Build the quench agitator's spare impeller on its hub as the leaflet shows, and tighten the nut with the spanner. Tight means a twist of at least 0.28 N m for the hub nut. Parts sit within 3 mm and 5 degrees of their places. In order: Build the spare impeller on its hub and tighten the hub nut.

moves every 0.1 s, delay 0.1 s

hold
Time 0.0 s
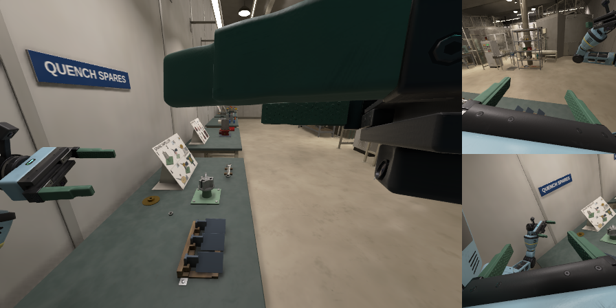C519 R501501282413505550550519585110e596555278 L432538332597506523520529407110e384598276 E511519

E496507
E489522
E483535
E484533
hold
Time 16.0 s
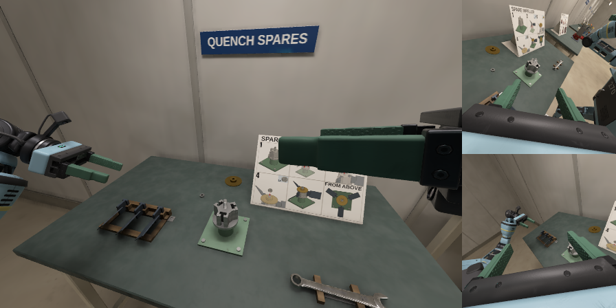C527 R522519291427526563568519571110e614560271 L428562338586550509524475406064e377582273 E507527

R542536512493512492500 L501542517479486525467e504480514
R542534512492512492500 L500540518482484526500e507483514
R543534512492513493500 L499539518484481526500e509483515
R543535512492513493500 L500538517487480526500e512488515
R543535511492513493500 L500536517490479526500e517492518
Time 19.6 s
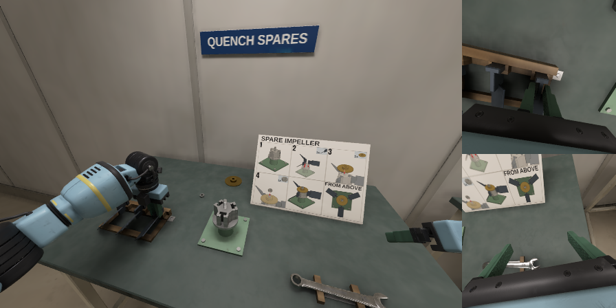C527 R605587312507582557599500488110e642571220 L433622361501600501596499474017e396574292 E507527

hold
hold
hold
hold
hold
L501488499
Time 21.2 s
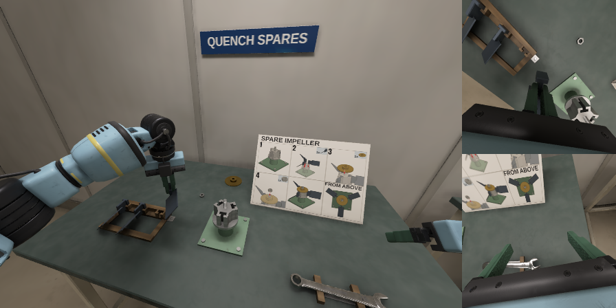C527 R606587312507582557599500488110e642571220 L454591358500600500593500537007e406553300 E507527

L547487495500464500500e531483509
L549492495500464499500e533487508
L549494495500464499500e536492507
L549496494500464500500
L549497494500464500500
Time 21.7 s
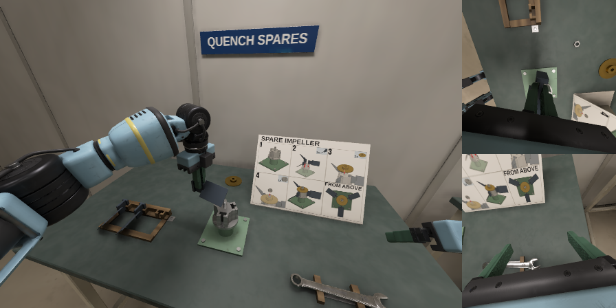C527 R606587312507582557599500488110e642571220 L479585355500600500549500587007e423545304 E507527

L549497494500464500500
L546499495500466500500
L537508496500472500500
L526517497500479499500
L514521498500487499500
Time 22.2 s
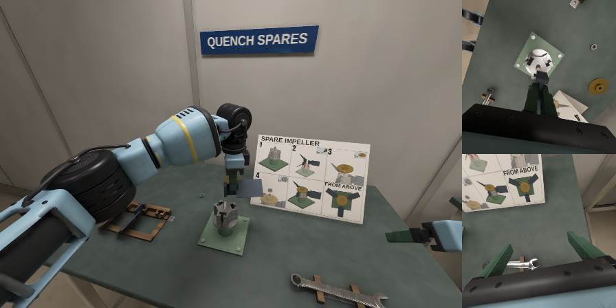C527 R605587312507582557599500488110e641571220 L504585353499600500489500599007e445544305 E507527

L507518499500493500500
L502510500500497500500
hold
hold
hold
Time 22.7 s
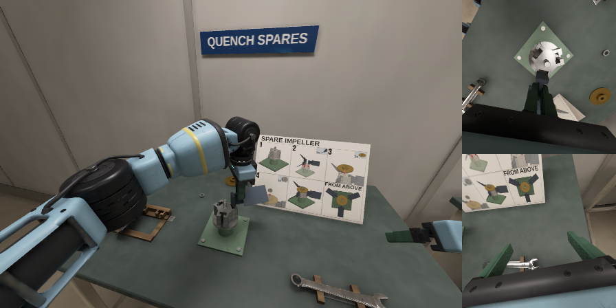C527 R605587312507582557599500488110e642571220 L508593352500600500475500597007e448548305 E507527

L500499500
L500500502
L500501504501499499500
L500503504
L499504502
L500504500
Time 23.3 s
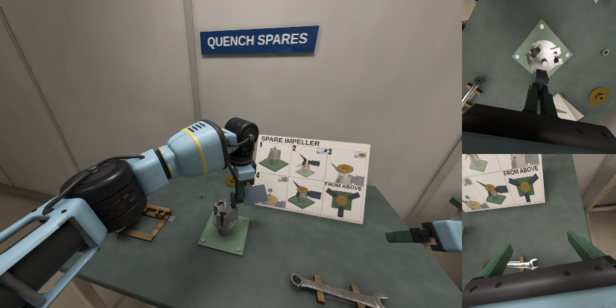C527 R606587311507582557599500488110e642571220 L508594353501600500474500597007e448549305 E507527

L500505499
L500505500
L500505500
L500505500
L501505500
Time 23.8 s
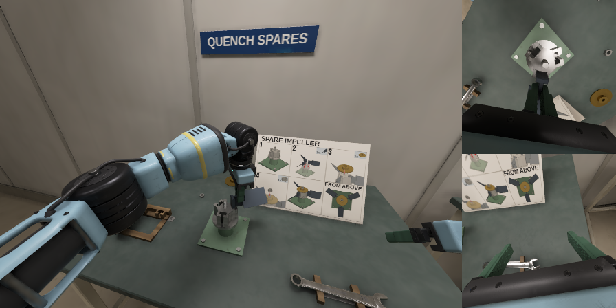C527 R606587312507582557599500488110e642571220 L508597353501600500475500597007e448550305 E507527

L501505500
L501505500
L501505500
L501504501
L502505501
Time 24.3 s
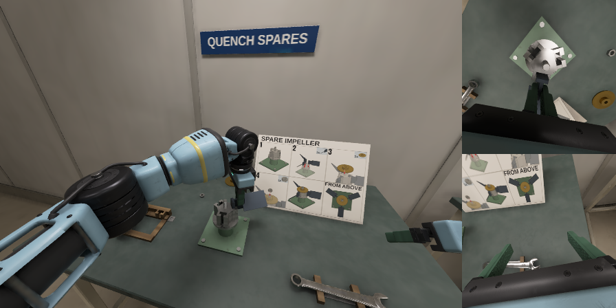C527 R606587312507582557599500488110e642571220 L508600353500600500475500597007e448552305 E507527

L502505500
L502505500
L502505500
L502505500
L502505500
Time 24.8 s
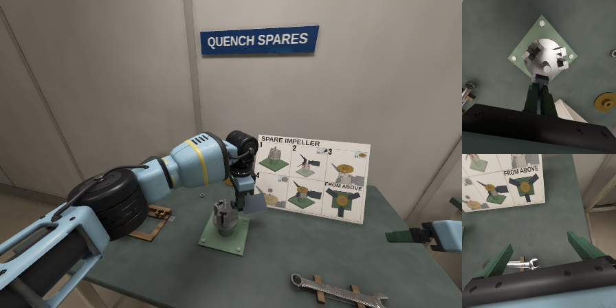C527 R606587312507582557599500488110e642571220 L508603353500600500475500597007e448553305 E507527

L502505500
L502505501
L502505501
L502505500
L502505500
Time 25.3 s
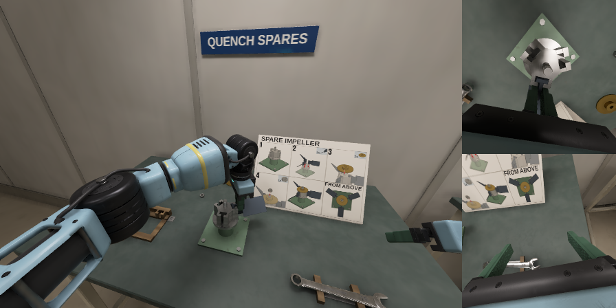C527 R606587312507582557599500488110e642571220 L508606353500600500474500597007e448555305 E507527

L502504500
hold
hold
L500499500500500500500
hold
hold
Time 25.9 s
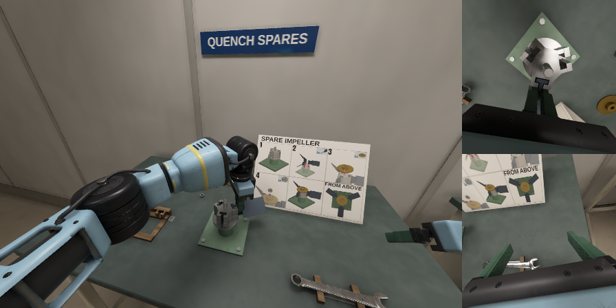C527 R606587312507582557599500488110e642571220 L508607353499600500475500597007e448555305 E507527

hold
L500500500500500500510
L501501500
L501503500500500499500
hold
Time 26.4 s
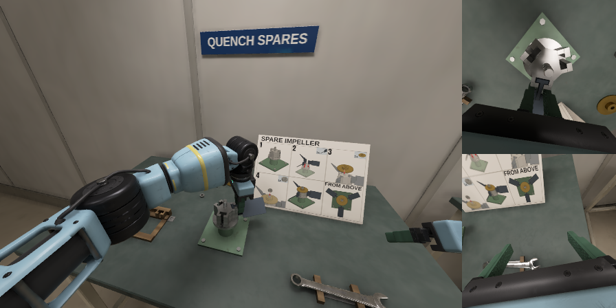C527 R606587312507582557599500488110e642571221 L508607353500600500474500597017e448556305 E507527

L501500501
L501491500
L500479500500501500500
L495468501501504500500
L487462501501508500500
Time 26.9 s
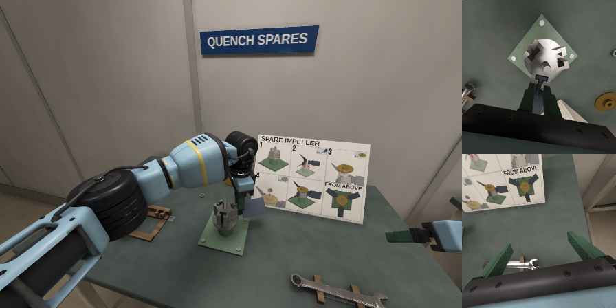C527 R606587311507582557599500488110e642571220 L508602353500600500476500597017e448554305 E507527

L476462503500515500500
L467464504499522501500
L460468505500527501500
L458472505500529501500
L455477505499530501500
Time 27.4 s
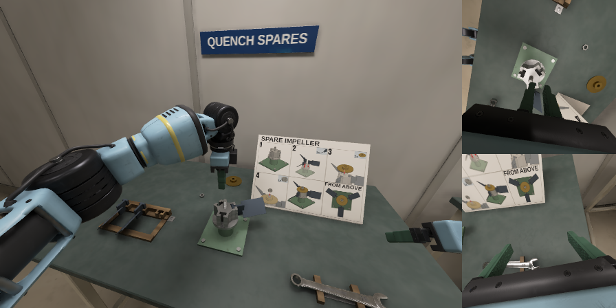C527 R605587312507582557599500488110e642571220 L492583356500600501513499599017e436544305 E507527

L453480506499531501500e467487495
L452487506500532501500e467487495
L451493507500534501500e467491493
L450500507499534501500e467501492
L450507507499534500500e468505492
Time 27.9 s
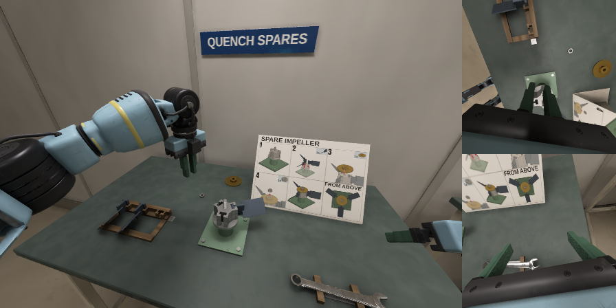C527 R606587312507582557599500488110e642571220 L466575359498600501567500574017e418538303 E507527

L452515506499532500500e469511492
L454517507500531500500e472510491
L456527506499530500500e474514491
L459526506500529500500
L460533505500527500500
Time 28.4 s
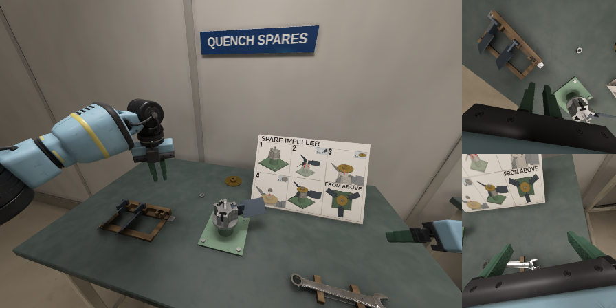C527 R606587311507582557599500488110e642570220 L441585363499600500597501524017e402543298 E507527

L463533506500525499500
L465536505500523499500
L468538505500521500500
L471537504500517500500
L474533504500511500500
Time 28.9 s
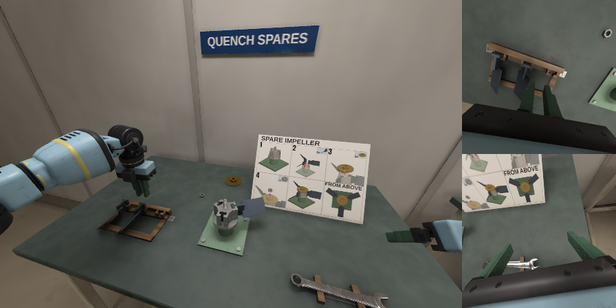C527 R605587311507582557599500488110e642571220 L422604365500600500598500481017e393552294 E507527

L480525503501505500500
L486517502
L493508501
L498503500500500500500
hold
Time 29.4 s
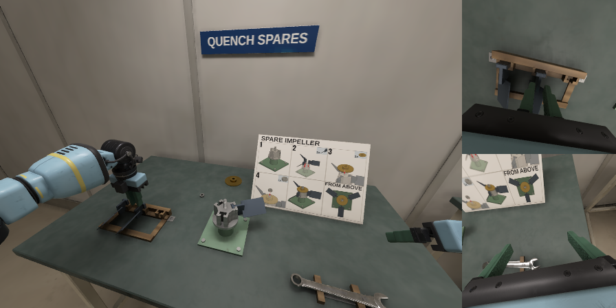C527 R606587311507582557599500488110e642571220 L413614366500600501597500474017e391557292 E507527

hold
L501505500
L500511501
L500514501
L500512500
L500511500
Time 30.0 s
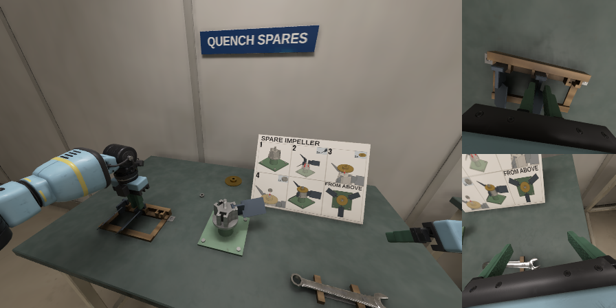C527 R605587311507582557599500488110e642571220 L414619367500600500597500474017e391558292 E507527

L500510500
L500506499
L499502497
hold
hold
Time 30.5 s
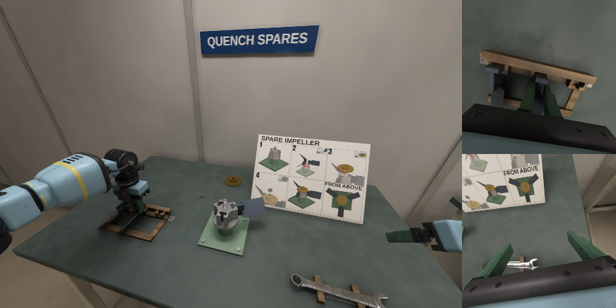C527 R605587311507582557599500488110e642571220 L413622366500600501597500474017e391560292 E507527

L500500500500501500500
L500500500500501500482
hold
hold
hold
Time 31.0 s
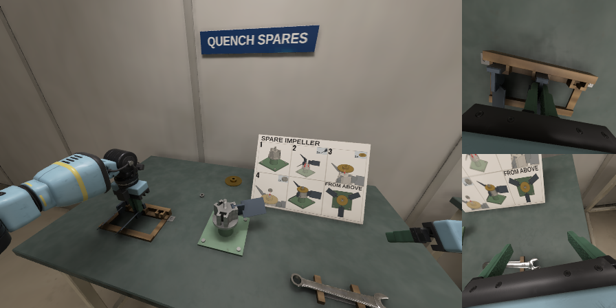C527 R606587311507582557599500488110e642571220 L413622366500600501596500473007e391560291 E507527

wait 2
L502489499
L502478499
L505468498500504499500
L511465498500509499500
L521466498500519500500
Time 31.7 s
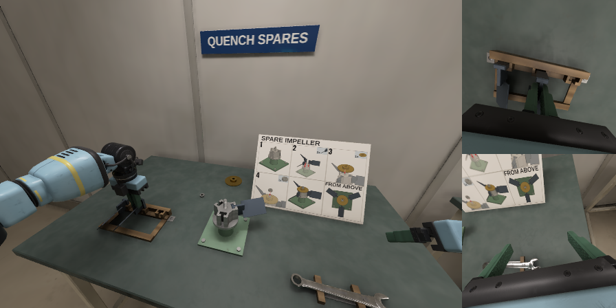C527 R606587311507582557599500488110e642571220 L414615366500600501596500471007e390557291 E507527

L531469497500528501500
L537471497500533500500
L539473497499535500500
L539479496499535500500
L540483496500535500500e518489509
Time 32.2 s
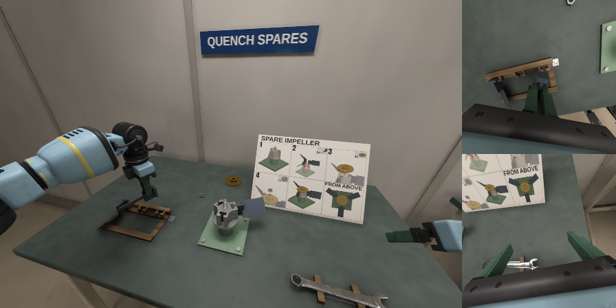C527 R605587311507582557599500488110e642571220 L430598364500600500569500428007e395551295 E507527

L540488496500534500500
L541490496500534500500
L542494496500535500500
L543495496500535500500
L543496496500535500500
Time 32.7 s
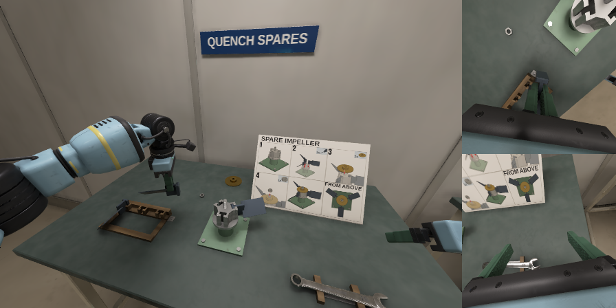C527 R606587312507582557599500488110e642571220 L452593362500600500510500401007e406547300 E507527

L543496496500534500500
L542496496501534500500
L542497496501533500500
L538500497500528500500
L534503497500522500500
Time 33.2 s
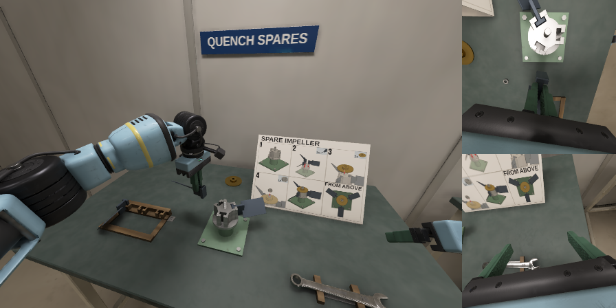C527 R605587312507582557599500488110e642571220 L475591360500600500448500414007e422546304 E507527

L527506498500514500500
L519506498501508500500
L510503499
hold
hold
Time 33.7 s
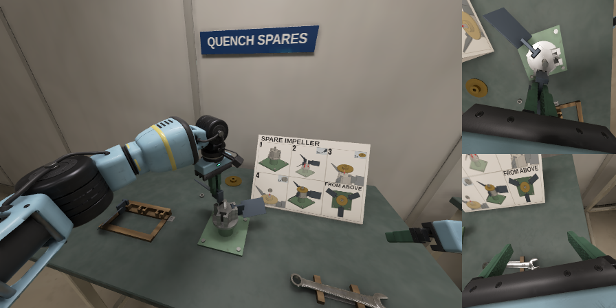C527 R605587312507582557599500488110e642571220 L488594359500600501429501430007e432547305 E507527

hold
L500500499499500500500
L499502499
L499503500
L499504500500500501500
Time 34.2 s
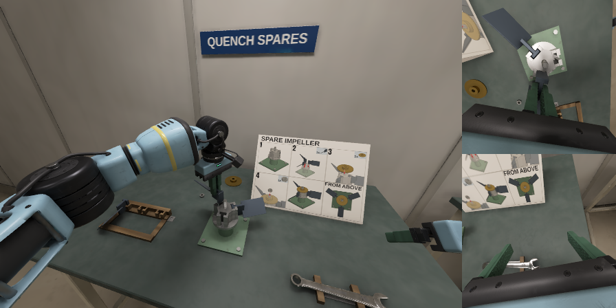C527 R605587312507582557599500488110e642571220 L488594358501600500429500430007e432547306 E507527

L500505500
L500505500
L500505500
L500505500
L500505500
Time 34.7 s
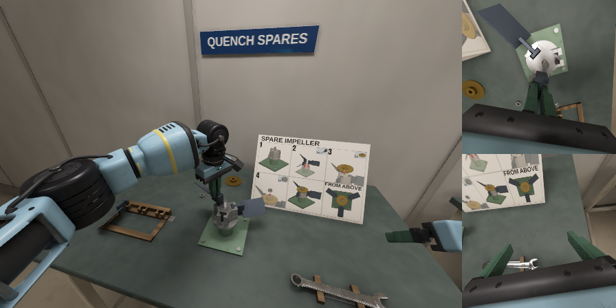C527 R606587311507582557599500488110e642571220 L488597359500600499429500430007e432549306 E507527

L500504500
L499505500
L499505500
L499505501
L500505501
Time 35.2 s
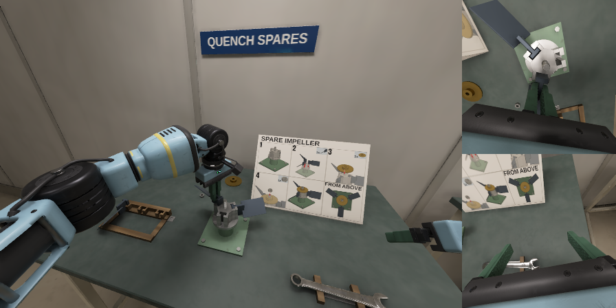C527 R606587311507582557599500488110e642571220 L488600359500600499429500430007e432550306 E507527

L500505500
L500505500
L500504500
L500504500
L500505500
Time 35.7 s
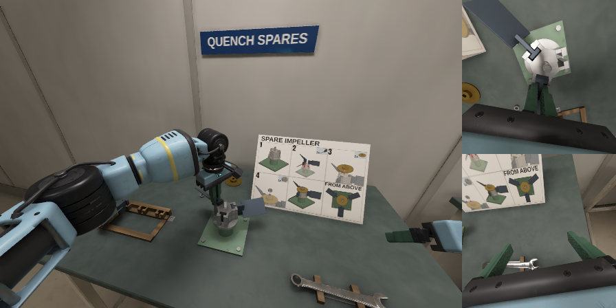C527 R606587312507582557599500488110e642571220 L488604359500600499429500430007e432552306 E507527

L500505500
L500505500
L500505500
L500505500
L500505500
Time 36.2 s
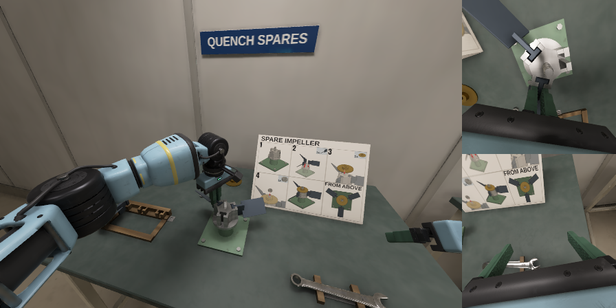C527 R605587312507582557599500488110e642571220 L488607359500600499429499430007e432554306 E507527

hold
hold
hold
L500500500
hold
hold
hold
L500499500
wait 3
L500500500500500500510
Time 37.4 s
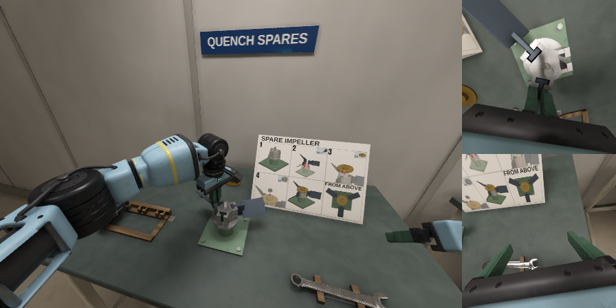C527 R605587311507582557599500488110e642571220 L488607359500600499429500430007e432554306 E507527

L500501500
L500503500
hold
L500501500
L500491500
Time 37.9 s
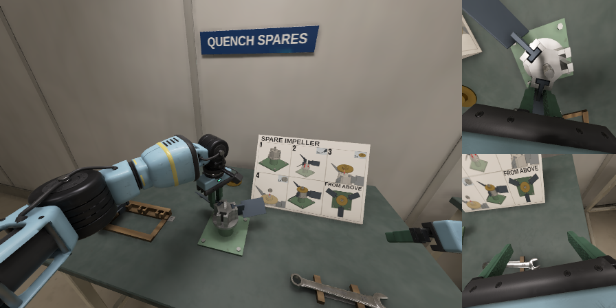C527 R606587312507582557599500488110e642571220 L488608359500600499429500430017e432554306 E507527

L498481500
L490474501500493500500
L478475502500485500500
L464483505500476500500
L454495506499469501500
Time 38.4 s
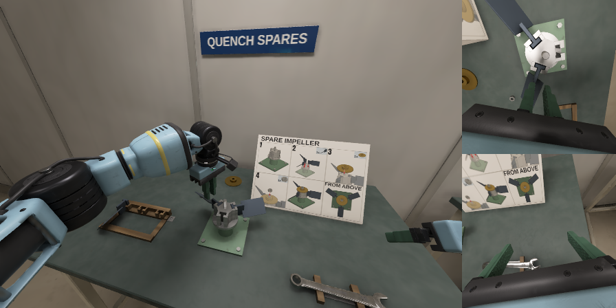C527 R605587312507582557599500488110e641571220 L481597360500600500440500420017e428550305 E507527

L449500507499466501500
L449502507500466500500
L450503506500466500500
L449504506500465501500
L449505507500465501500
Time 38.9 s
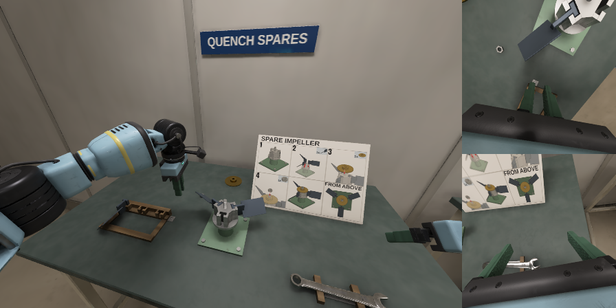C527 R606587312507582557599500488110e642571220 L454598363500600499500499400017e411550302 E507527

L449507507500465500500
L449508507500465500500
L449508507500466500500
L450509507500466500500
L450510507500466501500
